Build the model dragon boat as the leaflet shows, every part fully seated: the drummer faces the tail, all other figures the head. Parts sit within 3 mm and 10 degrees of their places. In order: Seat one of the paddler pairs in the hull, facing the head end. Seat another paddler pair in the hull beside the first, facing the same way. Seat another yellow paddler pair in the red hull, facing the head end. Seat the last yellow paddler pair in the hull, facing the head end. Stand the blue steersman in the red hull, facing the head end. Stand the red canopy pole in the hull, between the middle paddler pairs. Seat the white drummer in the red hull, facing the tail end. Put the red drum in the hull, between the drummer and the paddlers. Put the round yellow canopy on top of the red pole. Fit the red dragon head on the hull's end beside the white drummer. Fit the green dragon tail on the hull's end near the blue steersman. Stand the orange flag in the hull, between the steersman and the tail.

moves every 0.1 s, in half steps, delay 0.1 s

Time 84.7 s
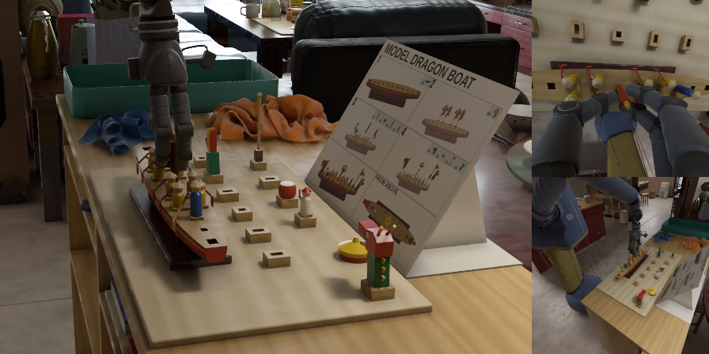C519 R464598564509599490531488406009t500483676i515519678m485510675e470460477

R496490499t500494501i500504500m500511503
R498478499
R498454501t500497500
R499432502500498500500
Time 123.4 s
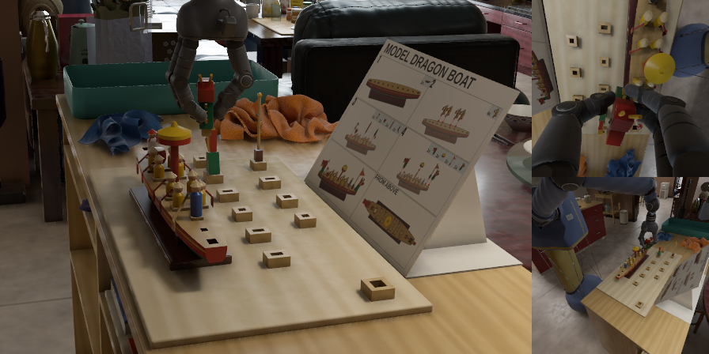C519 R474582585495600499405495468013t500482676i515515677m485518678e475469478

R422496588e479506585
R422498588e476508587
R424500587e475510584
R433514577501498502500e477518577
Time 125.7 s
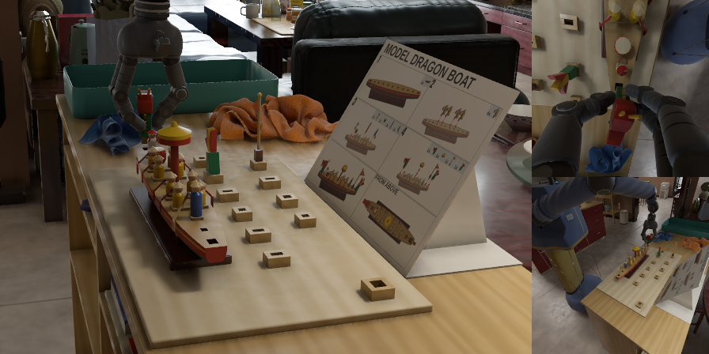C519 R449597614494600500407494463013t500482676i515515677m485518678e468478509

R500498500502488501500
R500498500502488501500
R499500498502488501500
R498500499500488500500
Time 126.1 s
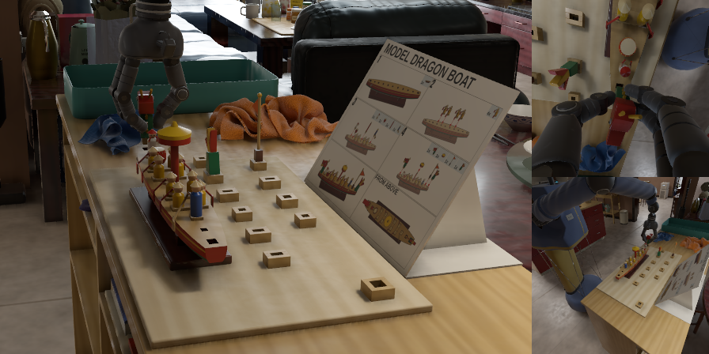C519 R449597614493600501411494455013t500482676i515515677m485518678e468478508

R498500499500488500500
R498498499502488501500
R498500499502492501500
R498504499e498502506
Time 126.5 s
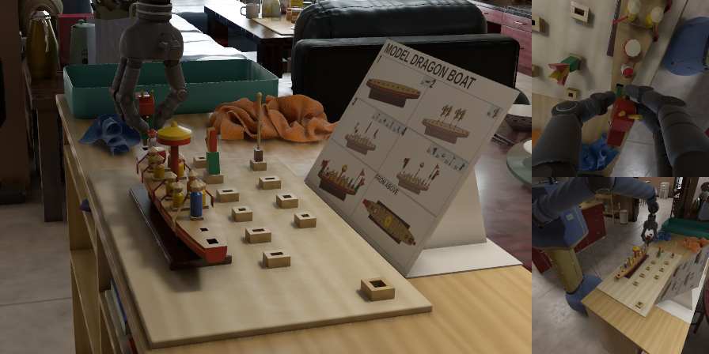C519 R450597614493600501415494448013t500482676i515515677m485518678e468478508

R498508499
R498508501
R496508499
R496508499
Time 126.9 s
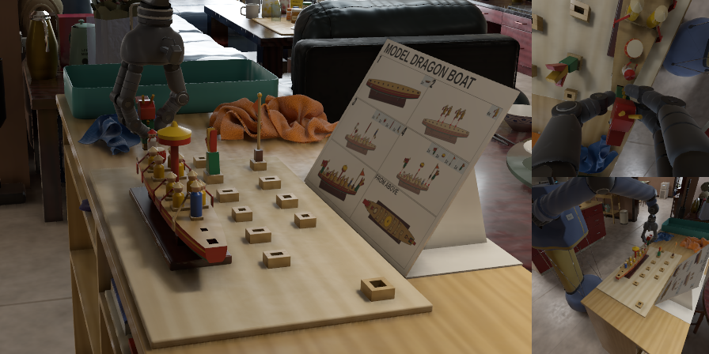C519 R450600613493600501415494448013t500482676i515515677m485518678e468478509

R498508501
R498510501
R496508501
R496508499
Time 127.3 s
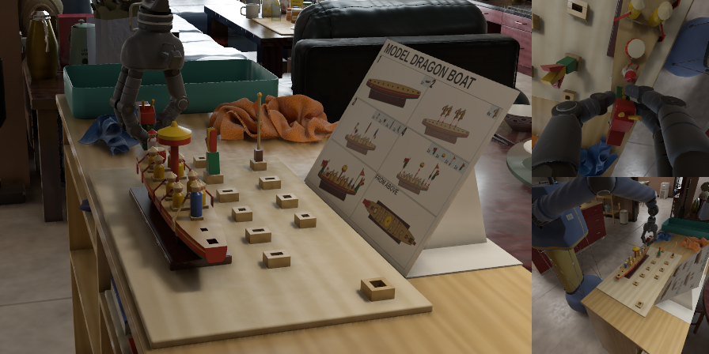C519 R450602613493600501415494448013t500482676i515515677m485518678e468480509

R498506499m500487495
hold
R496496501
hold
R498498499
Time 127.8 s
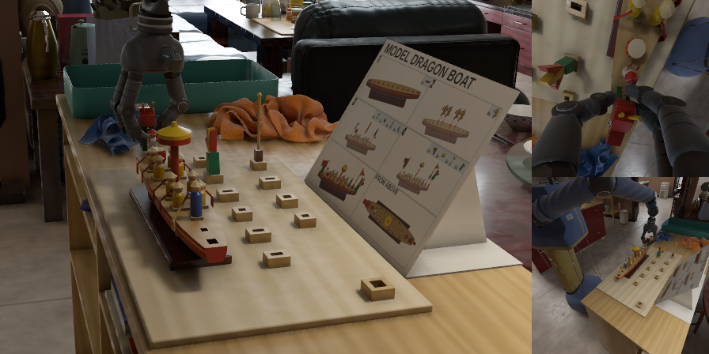C519 R450602613493600501415494448012t500482676i515515677m485518678e468480509

hold
hold
hold
Rt500494499i500504499m500505499
Rt500495498m500506500
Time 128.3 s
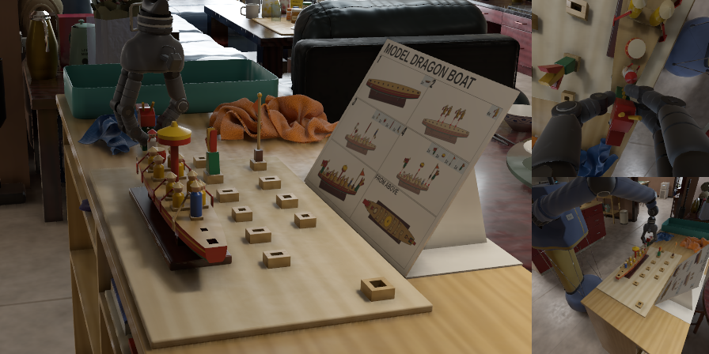C519 R450602613493600501415494448014t500481675i515516677m485519678e468480509

Rt500495498i500504499m500507500
Rt500492500i500505500m500509502
Rt500493502i500507501m500509502
Ri500509501m500509501
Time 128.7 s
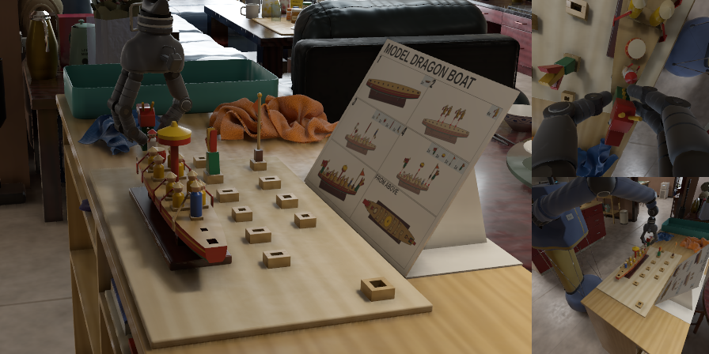C519 R450602613493600501415494448031t500472674i515522676m485529679e468480509

Rt500498502i500507502m500508500
Rm500507500
Rm500508500
Rm500508500
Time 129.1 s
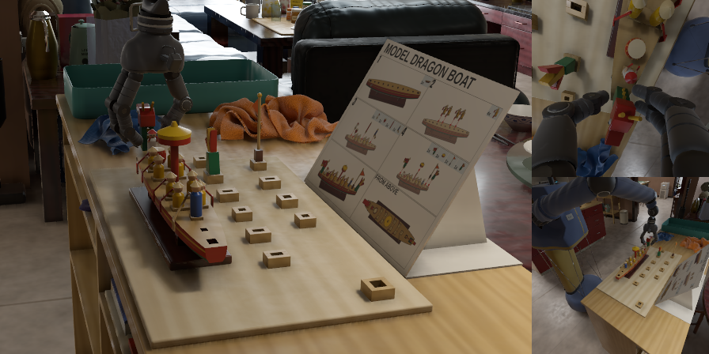C519 R450602613493600501415494448041t500470676i515529678m485538679e468480509

Rm500508500
Rm500508500
R496496501m500507499
R496490501m500507499
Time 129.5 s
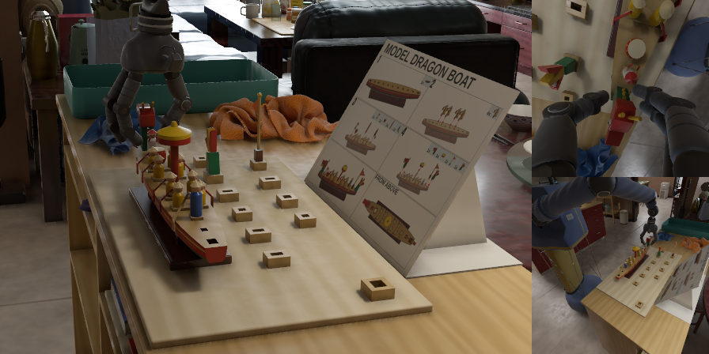C519 R450602613493600501415494448046t500470676i515529678m485547679e468480509

R498480501m500505499
R498456501
R498430501
R502410501498502499500m500501500
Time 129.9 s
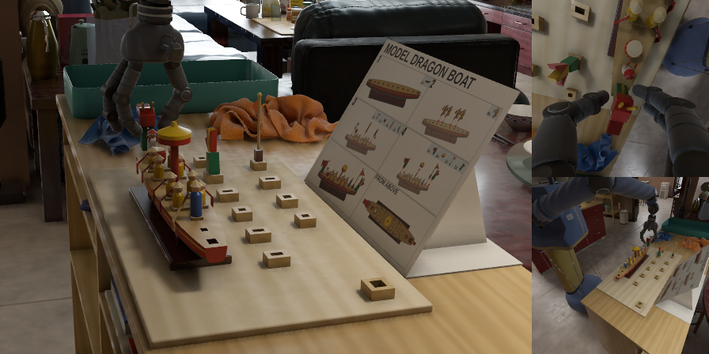C519 R450594614493600501415495448048t500470676i515529678m485552678e467476508

R512402503498508499500e481452495
R530420510498522499500e483466502
R552448514496538499500e480472513
R577500521494552498500e484498529
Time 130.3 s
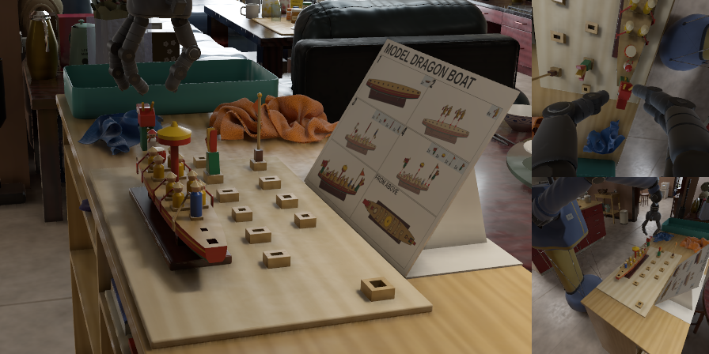C519 R457578615493600501408494462048t500470676i515529678m485552678e463467507

R589544524495558496500e498536537
R585584521495556496500e515574537
R572598516497548497500e520584534
R545596508499532498500
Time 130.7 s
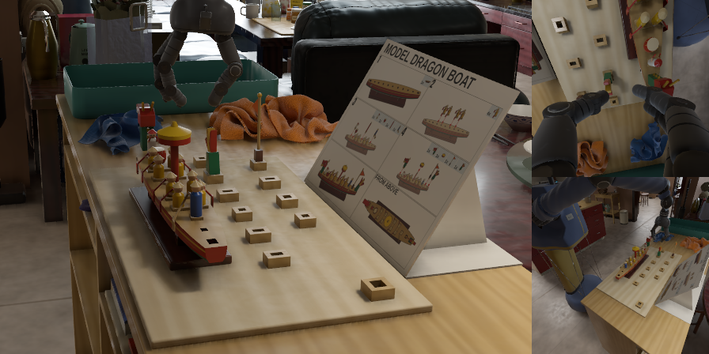C519 R475592620494600499400494501048t500470676i515529678m485552678e464478514

R522580504501518496500
R506552502501508496500
R498526499
R496508501
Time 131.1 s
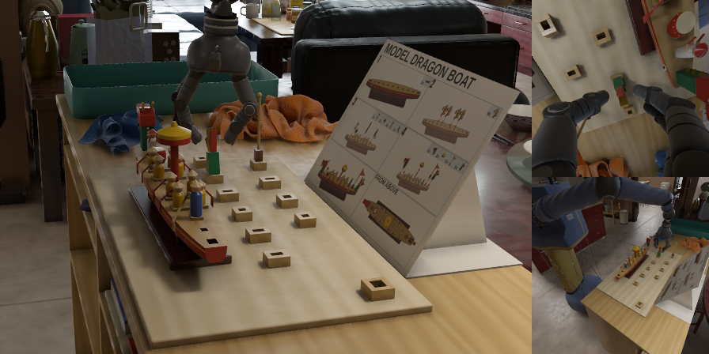C519 R478604621495600499401495510048t500470676i515529678m485552678e467486516

hold
hold
R498498499
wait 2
R498504499
